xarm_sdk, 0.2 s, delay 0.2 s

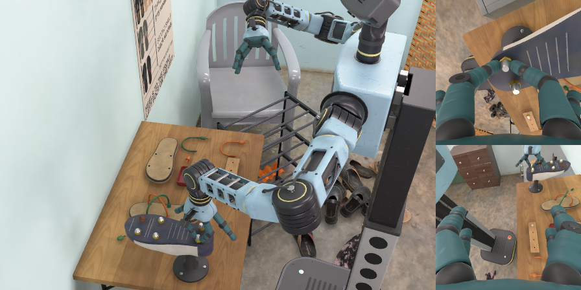R 390 -102 418, -30 80 -51, 95 24 -20, 112, tips 19 -66 131, 19 66 131, -19 66 131, -19 -66 131. L 373 408 184, 1 0 -100, 99 -17 1, 10, tips 19 9 131, 19 -18 132, -19 -95 113, -19 92 115. Base. Camera -14 1266 1341, 27 -70 -66, -93 -37 0
right.set_servo_cartesian([390.2, -101.7, 417.5, -159.0, -56.9, 86.2])
right.set_gripper_position(850)
right.move_thumb(18.6, -65.9, 131.2)
right.move_index(18.6, 65.7, 131.2)
right.move_middle(-18.6, 65.7, 131.2)
right.move_ring(-18.6, -65.7, 131.2)
left.set_servo_cartesian([372.5, 407.7, 183.7, 179.6, -0.3, 80.1])
left.set_gripper_position(78)
left.move_thumb(19.1, 8.7, 131.2)
left.move_index(18.6, -17.8, 132.2)
left.move_middle(-18.6, -94.7, 112.8)
left.move_ring(-18.6, 91.9, 115.0)
base.move(0.0, 0.0, 0.0)

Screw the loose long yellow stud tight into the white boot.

right.set_servo_cartesian([389.1, -101.8, 417.9, -159.1, -56.9, 86.2])
left.set_servo_cartesian([354.8, 420.9, 182.5, 180.2, 0.0, 15.4])
left.set_gripper_position(0)
left.move_thumb(18.0, -4.3, 125.6)
left.move_index(18.6, -10.2, 130.1)
left.move_middle(-18.6, -95.2, 112.3)
left.move_ring(-18.6, 91.4, 115.4)
base.move(0.0, 0.1, 0.0)
